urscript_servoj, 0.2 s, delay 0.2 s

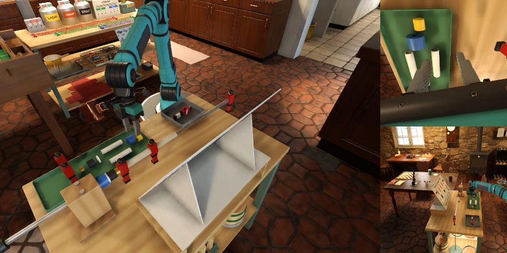R joints 6 11 91 2 70 26, 796 -63 117, 14 3 -99, 53 84 9, 45. Base. Camera 1393 177 672, -75 -2 -66, -2 100 0
servoj([0.0969, 0.1946, 1.5906, 0.0410, 1.2202, 0.4537])
rq_move(151)
set_base([0.000, 0.000, 0.0000])

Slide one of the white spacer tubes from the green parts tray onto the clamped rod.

servoj([0.1571, 0.3323, 1.4787, -0.0014, 1.3221, 0.6115])
set_base([0.000, 0.000, 0.0002])
